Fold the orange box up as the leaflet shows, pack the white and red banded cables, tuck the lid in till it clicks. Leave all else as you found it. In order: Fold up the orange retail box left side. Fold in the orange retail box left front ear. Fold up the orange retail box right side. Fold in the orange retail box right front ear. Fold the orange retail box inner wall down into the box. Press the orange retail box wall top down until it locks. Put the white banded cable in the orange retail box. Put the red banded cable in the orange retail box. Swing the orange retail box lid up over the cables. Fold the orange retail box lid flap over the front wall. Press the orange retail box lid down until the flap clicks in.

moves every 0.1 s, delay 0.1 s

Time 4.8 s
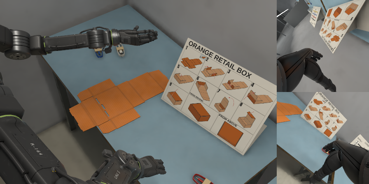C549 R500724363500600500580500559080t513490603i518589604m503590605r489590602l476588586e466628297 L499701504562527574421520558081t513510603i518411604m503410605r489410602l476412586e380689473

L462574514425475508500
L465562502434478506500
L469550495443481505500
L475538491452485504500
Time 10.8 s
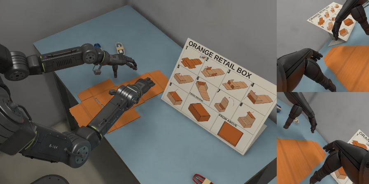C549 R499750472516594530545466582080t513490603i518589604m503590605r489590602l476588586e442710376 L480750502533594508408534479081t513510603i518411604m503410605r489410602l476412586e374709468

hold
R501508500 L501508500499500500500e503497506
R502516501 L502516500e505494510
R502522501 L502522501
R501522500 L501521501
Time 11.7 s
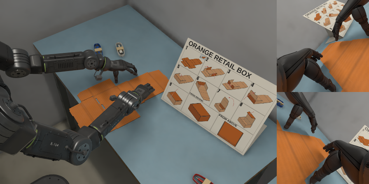C549 R498760471516594530545466582080t513490603i518589604m503590605r489590602l476588586e441711376 L479760501533594507408534478081t513510603i518411604m503410605r489410602l476412586e373709469

R464500478500498500500 L462500476500498500500
R462500477500498500500 L460499475500497500500
R463500477500497500500e480511469 L460499476
R465501478500497500500e484508468 L462500477500497500500
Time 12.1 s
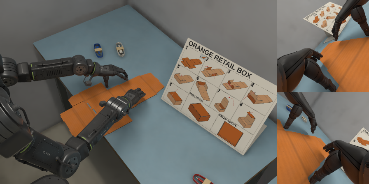C549 R486760464516594530544466583080t512490603i518589604m503590605r489590602l476588586e431716366 L466760493533594508409534476081t512510603i518411604m503410605r489410602l476412586e359715461

R470501480 L467500480
R475500484500498500500 L474500483500498500500
R482500488 L482500488
R489500493e499501489 L489501492
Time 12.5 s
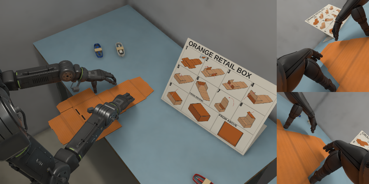C549 R475760457515594531541466585080t512490603i518589604m503590605r489590602l476588586e426718357 L454760486533594509410534474081t513510603i518411604m503410605r489410602l476412586e349718454

R498500499e508499495 L498500498
R505500503e514497500 L505499503
R506500504 L506499504
R504500502 L504500502
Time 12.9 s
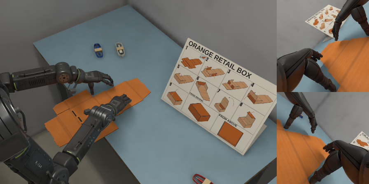C549 R475760457515594530541466585080t513489603i518589604m503590605r489590602l476588586e429717357 L455760486533594509410534474081t513510603i518411604m503410605r489410602l476412586e349717454

hold
hold
hold
Rt499502501
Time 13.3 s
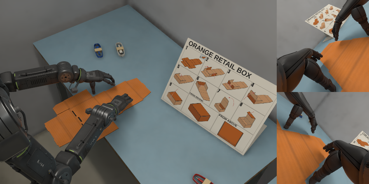C549 R475760457515594530541466585080t513489603i518589604m503590605r489590602l476588586e430717357 L455760486533594509410534474081t512511603i518411604m503410605r489410602l476412586e349717454

hold
Rt499503501 L500500499
hold
Rt499503501
L500500499
Lt501500500
hold
R500495500 L500495499t501494501i500505501m500506500r500506500l500504502
R500486500 L500486499t501490501i500510501m500510500r500511500l500508504e497499506
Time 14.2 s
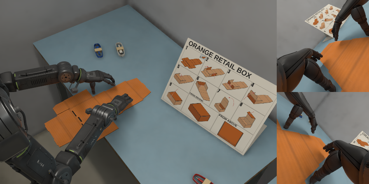C549 R476760457515594530541466585080t512491604i518589604m503590605r489590602l476588586e430717357 L456760486532594509410534474081t513508604i518414605m503414605r490414602l476415587e350717454

R497483498498496500500t499500500e513497492 L494481496497499503500t500491501i500506501m500505500r500505500e493499507
R491489494495490501500t500499500 L482483491493497508500i500504500m500505500r500504500l501500500e489499503
R486497490492484502500 L473488485489495513500t500492501i500503500m500502500r500502500l500501501
R483502487490481503500 L468491483486494516500t500499500i500501500r500502500
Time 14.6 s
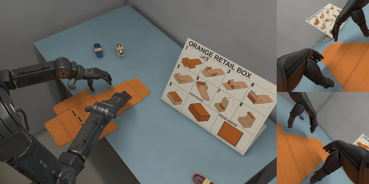C549 R473756456512596527533471590080t512490603i518589604m503590605r489590602l476588586e436716353 L451755483525597503408525469067t513500605i518421606m503420605r490419602l477418589e346717455

R483503487489479503500 L467492482485494517500m500501500r500501500l500502501
R483503488489479503500t500499500 L466493482485494517500
R483503488489479503500 L465494483485494515500
R483502488490479503500 L461496484483494510500i500501500
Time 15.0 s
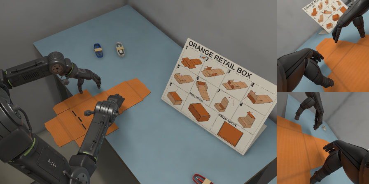C549 R467758452503599516510484598080t512489603i518589604m503590605r489590602l476588586e447711350 L438752477506599487408500460067t513500604i518420606m503421605r490420602l477420590e343717453

R482502487490479503500 L460499488483493502500
R482503487489480503500 L462502492483492493500
R482503488489480503500 L465505496485492487500
R482503488489479503500 L466506498486492484500
